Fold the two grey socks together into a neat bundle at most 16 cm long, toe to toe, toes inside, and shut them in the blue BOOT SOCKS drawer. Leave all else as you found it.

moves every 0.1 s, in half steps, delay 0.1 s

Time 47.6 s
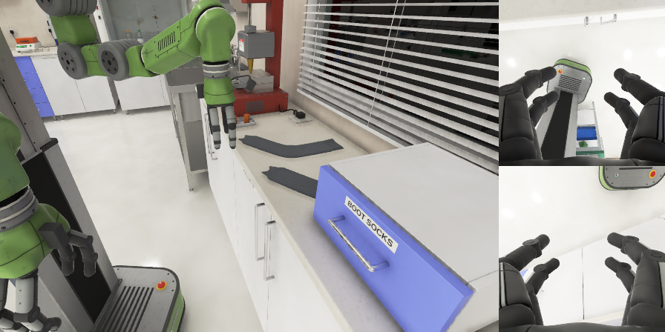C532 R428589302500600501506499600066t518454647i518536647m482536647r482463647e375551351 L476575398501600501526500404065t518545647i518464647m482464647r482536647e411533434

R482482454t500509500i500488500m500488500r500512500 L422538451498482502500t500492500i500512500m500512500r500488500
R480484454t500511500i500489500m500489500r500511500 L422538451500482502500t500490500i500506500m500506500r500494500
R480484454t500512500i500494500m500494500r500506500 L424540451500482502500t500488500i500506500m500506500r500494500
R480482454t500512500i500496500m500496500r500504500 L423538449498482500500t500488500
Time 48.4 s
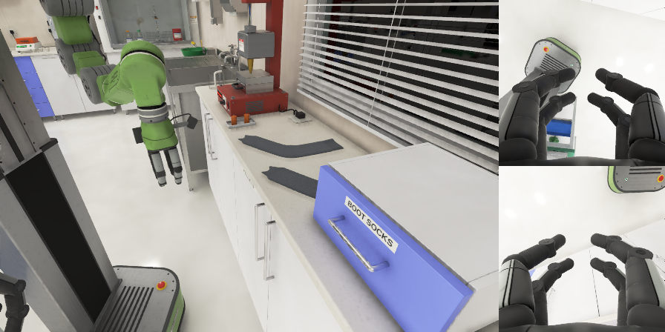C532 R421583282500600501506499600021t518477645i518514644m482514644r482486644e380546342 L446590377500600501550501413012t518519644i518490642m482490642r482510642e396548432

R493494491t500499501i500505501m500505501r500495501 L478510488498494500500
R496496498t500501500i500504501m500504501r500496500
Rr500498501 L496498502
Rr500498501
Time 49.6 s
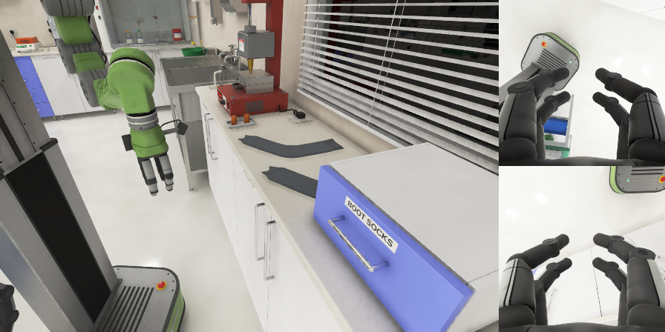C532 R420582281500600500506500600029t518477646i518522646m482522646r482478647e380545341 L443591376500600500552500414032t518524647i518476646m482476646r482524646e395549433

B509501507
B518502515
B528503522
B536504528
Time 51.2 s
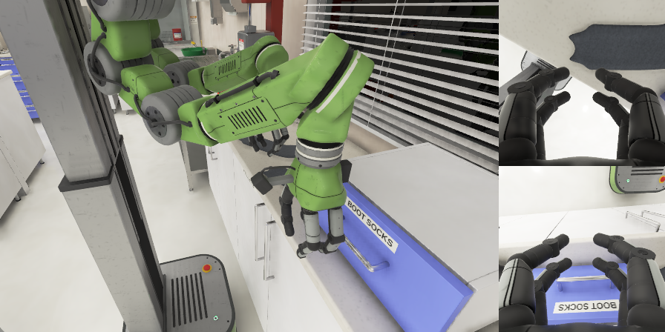C532 R526582326499600500470500595029t518477646i518522646m482522646r482478647e467545369 L513592423500600500579500439032t518524647i518476646m482476646r482524646e448549460

B509501507
hold
hold
hold
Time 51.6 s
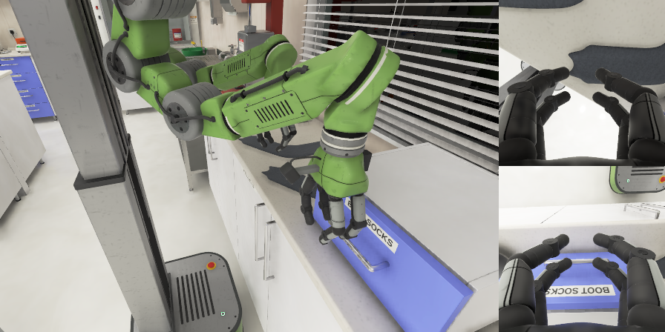C532 R530582330500600500468500595029t518477646i518522646m482522646r482478647e470545371 L516591426500600500580500440032t518524647i518476646m482476646r482524646e450549461

hold
hold
hold
hold
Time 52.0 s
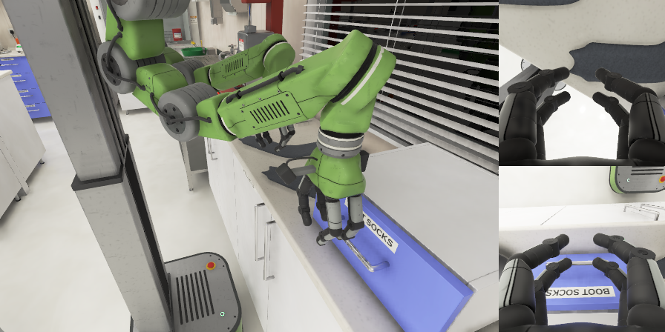C532 R530582330500600500469500595029t518477646i518522646m482522646r482478647e470545371 L516591426500600500580500440032t518524647i518476646m482476646r482524646e450549461

hold
hold
E497502
E479515
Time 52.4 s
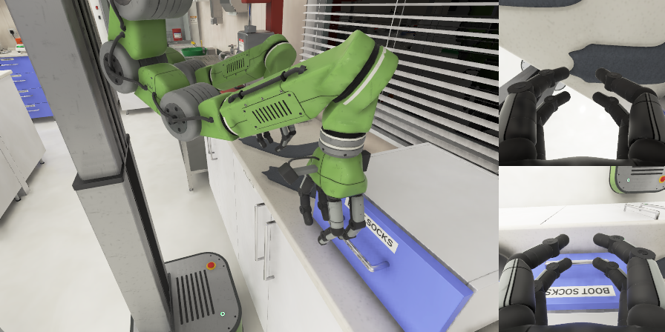C532 R530582330500600500469500595029t518477646i518522646m482522646r482478647e470545371 L516591426500600500580500440032t518524647i518476646m482476646r482524646e450549461

E450535
E421555
E408564
E416559
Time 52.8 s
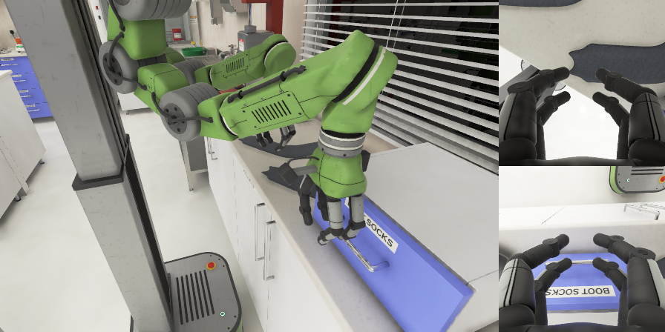C532 R530582330500600500469500595029t518477646i518522646m482522646r482478647e470545371 L516591426500600500580500440032t518524647i518476646m482476646r482524646e450549461

E444540
hold
hold
hold
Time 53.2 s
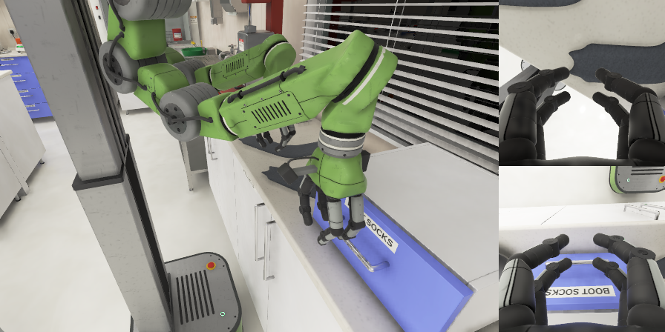C532 R530582330500600500469500595029t518477646i518522646m482522646r482478647e470545371 L516591426500600500580500440032t518524647i518476646m482476646r482524646e450549461

hold
hold
hold
R509500502
R521502504
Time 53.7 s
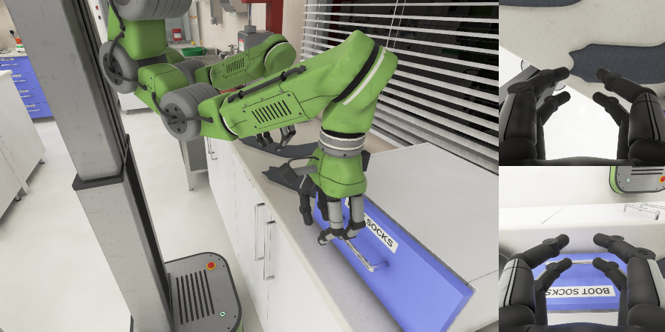C532 R531582330500600500469500595029t518477646i518522646m482522646r482478647e471545370 L516591426500600500580500440032t518524647i518476646m482476646r482524646e450549461

R534506505
R540508506e530500488
R542510505e529496490
R538516504e527498492
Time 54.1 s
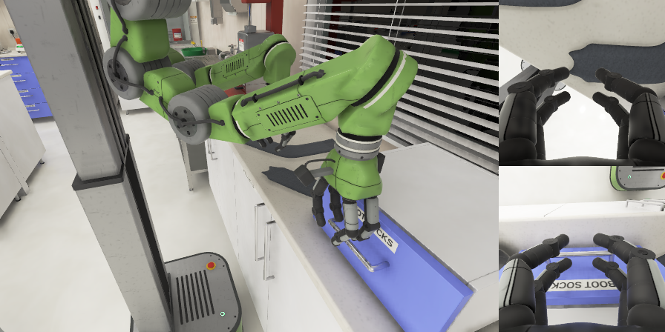C532 R539584331499600500469500595029t518477646i518522646m482522646r482478647e477545368 L516591426500600500580500440032t518524647i518476646m482476646r482524646e450549461

R526528505e513508495
R513536503e506520499 Le502498500
R504536501
R498530500
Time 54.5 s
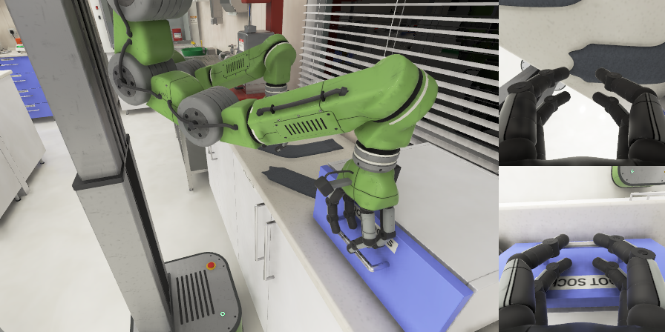C532 R544591331499600500469500595029t518477646i518522646m482522646r482478647e479548367 L516592426500600500580500440032t518524647i518476646m482476646r482524646e450549461

R498524500
R498518500
R489508498
R476502495
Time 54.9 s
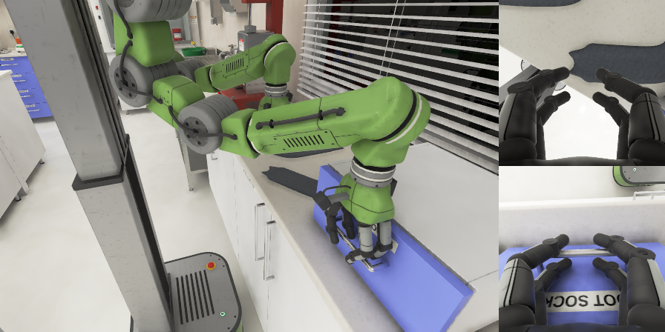C532 R544596331500600500468500595029t518477646i518522646m482522646r482478647e478551368 L516591426500600500580500440032t518524647i518476646m482476646r482524646e450549461

R459498490
R444498485
R430498480
R424498477
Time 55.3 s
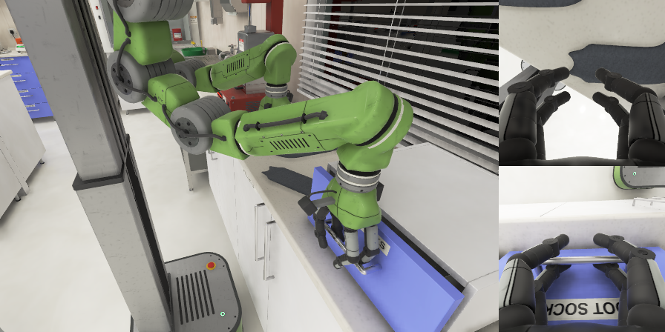C532 R535596328500600500468500595029t518477646i518522646m482522646r482477647e471551370 L516591426500600500580500440032t518524647i518476646m482476646r482524646e450549461

R422498478
R422498478
R423500475
R423500475
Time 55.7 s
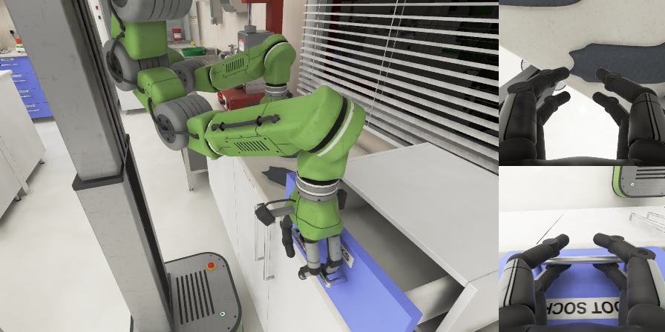C532 R519596322501600500468500595029t518477646i518522646m482522646r482477647e462551374 L516591426500600500580500440032t518524647i518476646m482476646r482524646e450549461

R421500476r500500499
R424500477
R432498480
R443498483
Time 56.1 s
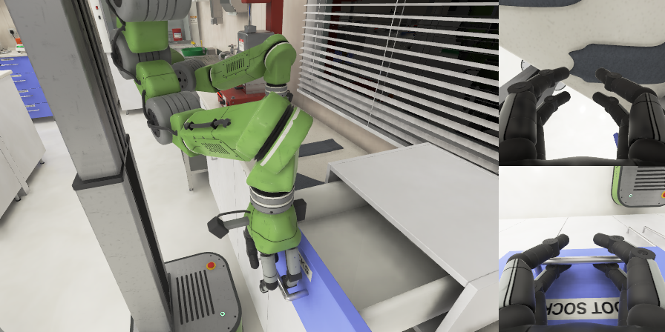C532 R503596317501600500468500595029t518477646i518522646m482522646r482477646e458550378 L516591426500600500580500440032t518524647i518476646m482476646r482524646e450549461

R457500489
R468500492
R481498496
Rr500501500
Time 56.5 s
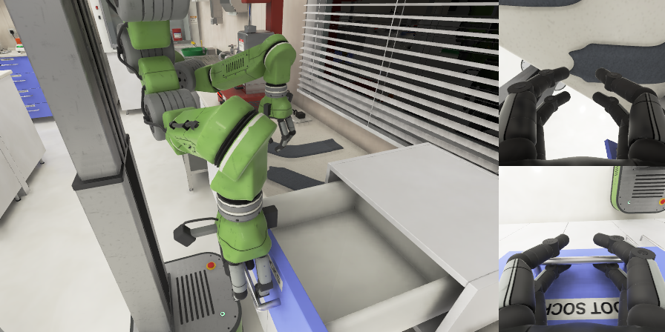C532 R494596314500600500468500595029t518477646i518522646m482522646r482477646e457550380 L516591426500600500580500440032t518524647i518476646m482476646r482524646e450549461

Rr500501501
hold
R498494500
R498474500
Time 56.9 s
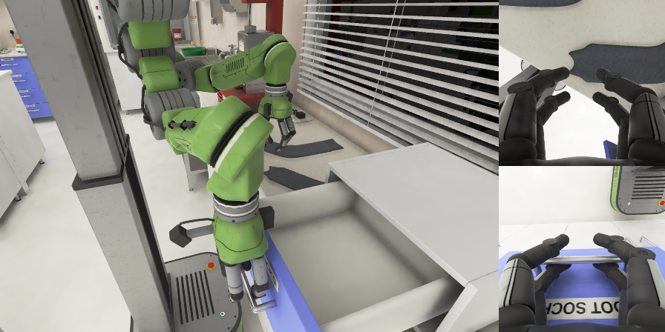C532 R494596314500600500468500595029t518477646i518522646m482522646r482477647e457550379 L516591426500600500580500440032t518524647i518476646m482476646r482524646e450549461

R496450501r500501500
R495428503493500495500e498484502 Le500498500
R495414503484500491500r500500499
R497414505477500488500
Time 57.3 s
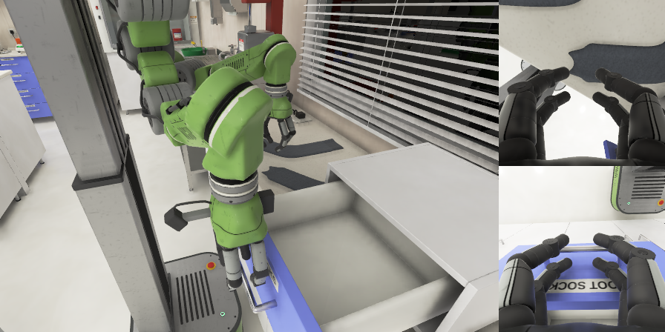C532 R494584314502600496469505595029t518477646i518522646m482522646r482478647e456546381 L516591426500600500580500440032t518524647i518476646m482476646r482524646e450549461

R506424507474500485500r500499500
R538452516485510485500
R576478523499520486500
R596494527506524489500
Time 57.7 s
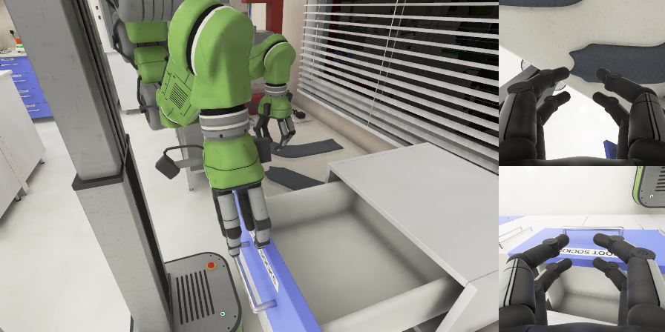C532 R500570316512597481475521594029t518477646i518522646m482522646r482477647e455547382 L516591426500600500580500440032t518524647i518476646m482476646r482524646e450549461

R600500530510526490500
R600502536512528489500
R597500541512528491500e543496471
R594498548516528497500
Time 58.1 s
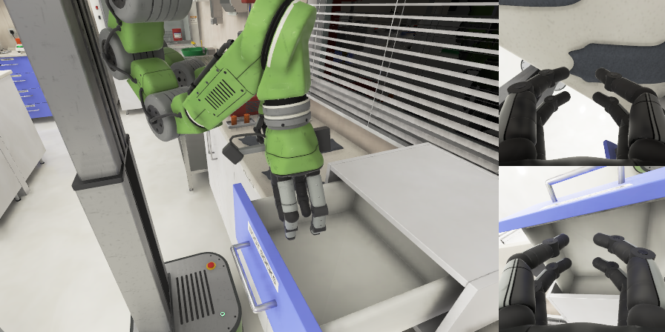C532 R522571323515598485496515599029t518477646i518522646m482522646r482477647e463548375 L516591426500600500580500440032t518524647i518476646m482476646r482524646e450548461

R593496552516528499500
R588496559514530499500
R580496567512532499500e550480494 Le500502500
R568498578512532499500e542484503
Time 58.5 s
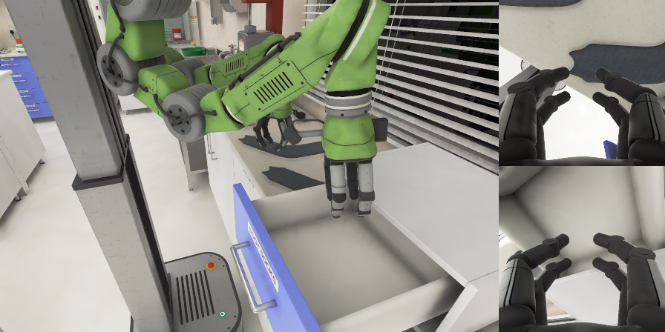C532 R542570335512599492518505598029t518477646i518522646m482522646r482477647e475544371 L516592426500600500580500440032t518524647i518476646m482476646r482524646e450548461

R555496588510532500500e533492511
R541498598510530498500e520494518 Le500502500
R532498604509530496500e515498521
R524498605508530498500e515500523
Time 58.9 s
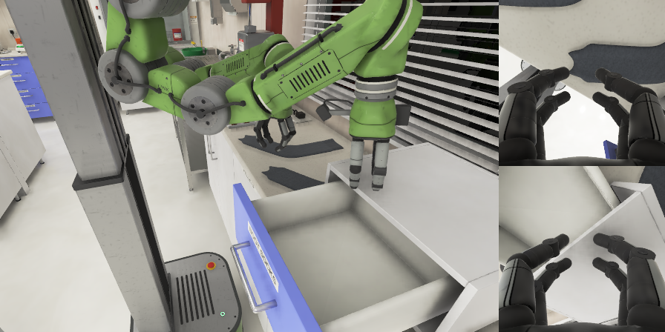C532 R554570355511599497541499591029t518477646i518522646m482522646r482477647e481542375 L516592426500600500580500440032t518524647i518476646m482476646r482524646e450549461

R522498604508530500500e515494523 Le502502500
R522500604509530502500e519488525 Le502504500
R524500603508530507500
R529506598504528511500
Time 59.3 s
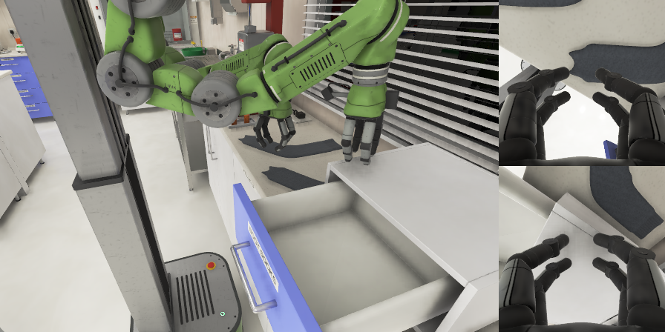C532 R559570378508600499561496579029t518477646i518522646m482522646r482477647e486540380 L516591426500600500580500440032t518524647i518476646m482476646r482524646e450549461

R535514591503528516500
R547528578502530510500
R561544565500532502500
R568554553502530500500
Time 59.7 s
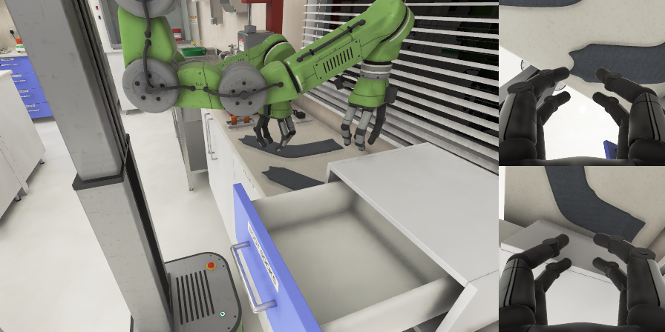C532 R569575396499600499577501563029t518477646i518522646m482522646r482477647e500541387 L516591426500600500580500440032t518524647i518476646m482476646r482524646e450549461

R571556544502530498500
R563550536501526496500
R551542530501520496500
R537530521501516496500
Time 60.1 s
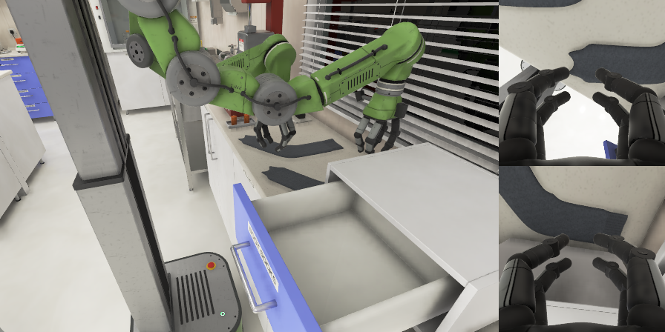C532 R584587406498600499589502546029t518477646i518522646m482523646r482477647e513546392 L516591426500600500580500440032t518524647i518476646m482476646r482524646e450549461

R526520515501512496500
R512510508
R502502502502502498500
hold
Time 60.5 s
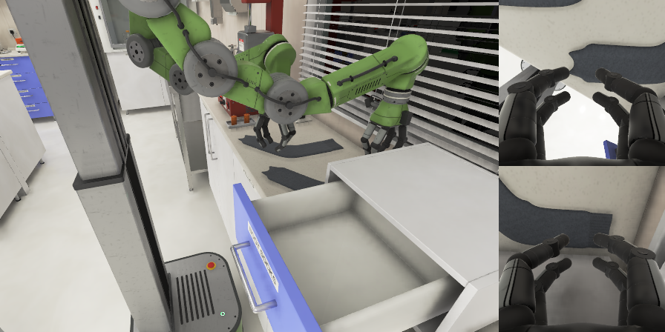C532 R589591409499600500592501540029t518477646i518522646m482523646r482477647e516546393 L516591426500600500580500440032t518524647i518476646m482476646r482524646e450549461

R498498498
hold
hold
R505514503 L500516500
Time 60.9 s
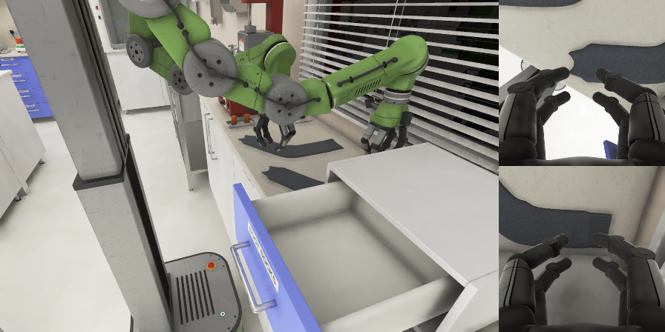C532 R589591408500600500592500539029t518477646i518522646m482523646r482477647e515546393 L516591426500600500580500440032t518524647i518476646m482476646r482524646e450549461

R515532503 L504534499
R524548505500502500500 L506550499
R528558506 L508560498
R524560505500502498500 L505562497
